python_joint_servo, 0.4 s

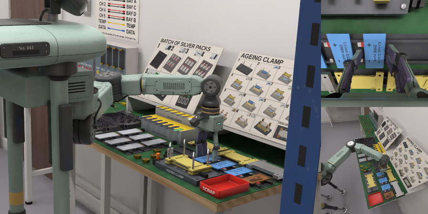R joints -46 97 85 100 82 94 128, 736 -42 829, 0 0 -100, 4 100 0, 56. Torso joints 582. Base. Camera -547 -1298 1424, 63 74 -23, 77 -64 4
arm.servo_j([-0.796, 1.686, 1.479, 1.742, 1.439, 1.641, 2.226])
arm.gripper.move(0.056)
torso.move(0.582)
base.move(0.000, 0.000, 0.000)

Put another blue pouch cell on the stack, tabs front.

arm.servo_j([-0.797, 1.686, 1.479, 1.742, 1.440, 1.640, 2.226])
arm.gripper.move(0.041)
